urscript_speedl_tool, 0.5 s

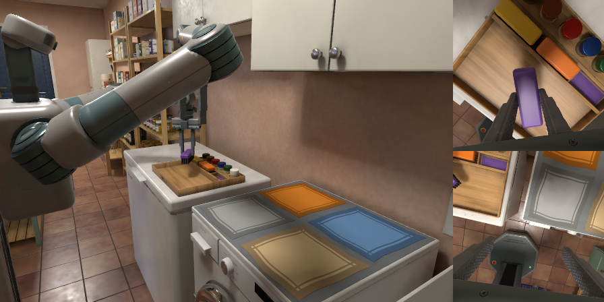R -117 158 988, 0 100 0, 57 0 -82, 128. L -186 380 1341, 0 100 0, 99 0 -17, 39. Base. Camera 505, 0 27 96, 100 0 0

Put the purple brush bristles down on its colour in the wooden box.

speedl(in_tool([0.000, 0.001, 0.000, 0.00, 0.00, 0.00]), a=5) # right
rq_move(0) # right
speedl(in_tool([-0.053, 0.156, 0.003, 0.01, 0.00, -0.67]), a=5) # left
rq_move(182) # left
set_base([0.000, 0.000, 0.000])
